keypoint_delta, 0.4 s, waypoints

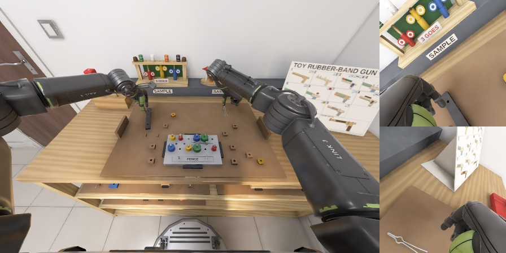R 213 397 548, 1 99 17, 100 0 -4, 31, tips 15 16 127, 15 81 128, 7 44 74, -10 40 66, -21 39 59. L -228 405 523, 0 100 0, 2 0 -100, 19, tips 15 -23 124, 15 -71 125, 7 -44 75, -10 -40 66, -22 -40 59. Base. Head 0 46. Camera 492, 0 72 69, 100 0 0

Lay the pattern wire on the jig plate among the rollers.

R500500500459500501540500498t500472496i500525496m500500500r500500500l500500500 L500500500500500505500500496t500500500i500500500m500500500r500500499l500500499 B500500500
